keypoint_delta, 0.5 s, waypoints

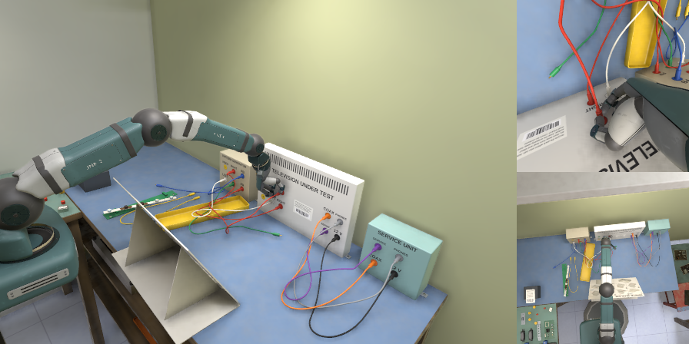R 115 594 1067, 83 55 2, -50 73 46, 1, tips 19 34 107, 20 55 107, 7 45 63. Base. Camera 720, 2 43 90, 100 -5 0

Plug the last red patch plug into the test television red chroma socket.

R485490499506490496492510508t498492500i498512500m500498509 B500500500
